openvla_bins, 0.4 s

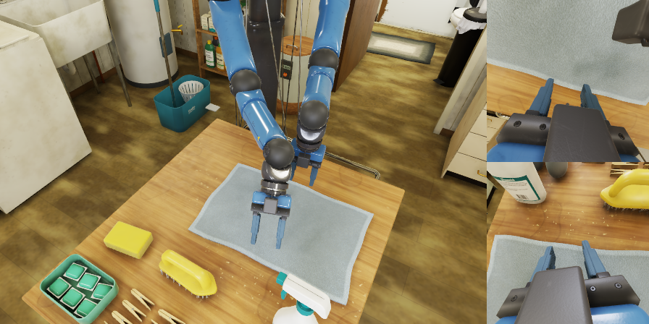R 58 199 846, -14 99 5, -98 -14 15, 52. L 176 47 1007, -2 75 66, -93 -26 26, 52. Camera 805, 0 -71 -70

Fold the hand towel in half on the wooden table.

131 147 147 128 128 128 140 129 149 145 124 127 129 141
